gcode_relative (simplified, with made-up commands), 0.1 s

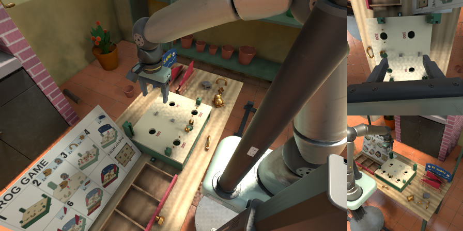R 58 481 301, -1 0 -100, -4 100 0, 72. Base. Camera -309 207 752, 55 30 -78, 47 -88 -1

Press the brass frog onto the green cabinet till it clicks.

G91 G1 X23.0 Y-10.2 Z-11.8 A0.0 B0.5 C2.5 S72.0
